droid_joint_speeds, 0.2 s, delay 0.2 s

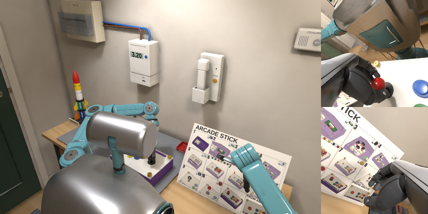R joints 152 80 -98 132 86 -97 64, 444 -344 203, 0 0 -100, 96 -26 0, 25, tips 15 27 124, 24 67 126, 6 67 125. L joints 116 39 -86 100 134 -88 -72, 437 118 123, 0 0 -100, 72 69 0, 31, tips 22 -23 125, 24 -70 126, 5 -67 124. Torso joints 152. Base. Camera -229 -458 842, 70 54 -46, 61 -79 -1

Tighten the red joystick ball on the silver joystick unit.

[0.00, 0.00, 0.00, 0.00, 0.00, 0.00, 0.00, 0.74, 0.000, 0.000, 0.000, 0.000, 0.000, 0.000, 0.000, 0.000, 0.000, 0.00, 0.00, 0.00, 0.00, 0.00, 0.00, 0.00, 0.60, -0.005, -0.004, 0.000, 0.000, 0.000, 0.000, 0.000, 0.000, 0.000, 0.000, 0.000, 0.000, 0.00]
